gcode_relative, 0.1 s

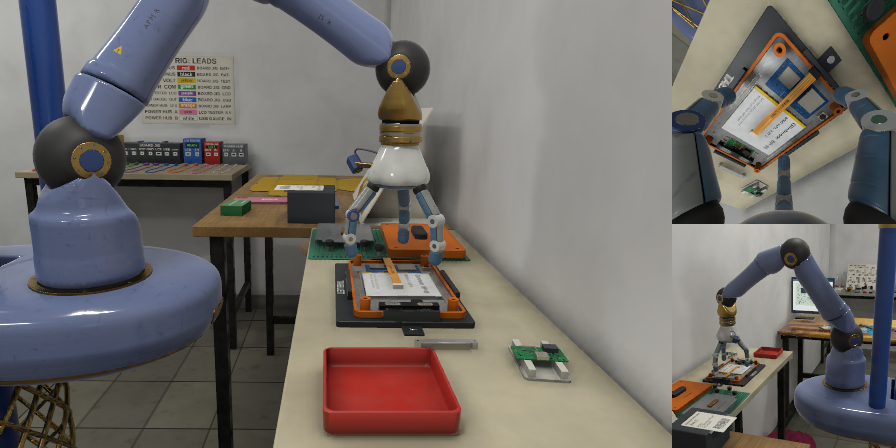R 497 28 859, 0 0 -100, 97 22 0, 120, tips 0 -67 147, 59 34 147, -59 34 147. Base. Camera 398 -673 1047, 1 98 -22, 100 -1 1

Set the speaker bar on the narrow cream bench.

G91 G1 X-0.3 Y-6.2 Z0.4 A0.0 B0.0 C3.5 S105.0
M100 (thumb) 0.0 1.3 0.1
M100 (index) -2.3 -1.3 0.4
M100 (middle) 2.3 -1.8 0.4
